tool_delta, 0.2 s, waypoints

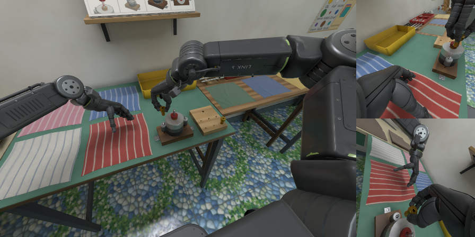R -55 307 358, 1 100 0, -88 1 47, 15, tips 13 24 104, 21 50 106, 6 52 105, -8 36 47, -18 35 43. L -213 383 354, 39 83 -41, -35 -28 -90, 81, tips 13 10 103, 18 -89 104, 3 -90 105, -11 -90 102, -24 -88 86. Base. Head -20 45. Camera 467, 0 71 71, 100 0 0

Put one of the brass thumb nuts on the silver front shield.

R504503530500500496485t502511497i498494498m500496498r500500500l500500501 L500500500 B500500500 E500500
